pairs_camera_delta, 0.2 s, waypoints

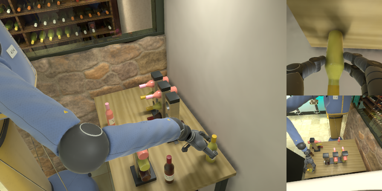R 343 264 1103, 71 42 56, -27 -58 77, 40, tips 0 -32 176, 15 31 178, -15 31 178. Base. Camera 1010, -8 -79 -61

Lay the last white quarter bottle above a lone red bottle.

position x=-1 y=-2 z=-2 rotation rx=-0.5 ry=-0.3 rz=-0.3 grip=-15 thumb thumb_x=+0 thumb_y=+20 thumb_z=-7 index index_x=+0 index_y=-15 index_z=-4 middle middle_x=+0 middle_y=-15 middle_z=-5 | base forward=+1 left=+1 turn_left=+0.0
